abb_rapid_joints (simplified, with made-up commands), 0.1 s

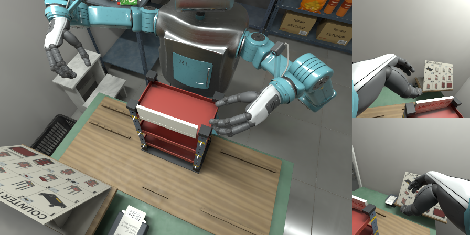R joints 118 52 -59 93 90 -77 56, 544 -212 1332, 20 57 -80, 97 -4 22, 50, tips 15 15 124, 24 79 126, 6 80 125. L joints 102 55 -44 95 94 -68 68, 546 204 1343, 16 -84 -51, -99 -11 -12, 49, tips 15 -15 125, 24 -79 125, 6 -79 126. Torso joints 276. Base. Camera 834 218 1785, -46 -20 -86, -39 92 -1
T_ROB_R: MoveAbsJ [117.9,52.5,-59.2,92.6,90.1,-77.0,56.4], v10, fine, tool0;
T_ROB_R: g_MoveTo 49.6;
T_ROB_R: Set_thumb [15.0,14.9,124.2];
T_ROB_R: Set_index [24.0,79.3,125.7];
T_ROB_R: Set_middle [6.2,79.6,125.2];
T_ROB_L: MoveAbsJ [102.4,54.5,-44.3,94.9,93.5,-67.9,68.1], v10, fine, tool0;
T_ROB_L: g_MoveTo 49.2;
T_ROB_L: Set_thumb [14.7,-14.7,124.6];
T_ROB_L: Set_index [24.2,-78.8,125.3];
T_ROB_L: Set_middle [6.4,-79.2,125.6];
Set_torso [276.0];
Set_base [0.0,0.0,0.0];

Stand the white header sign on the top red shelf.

Stop;
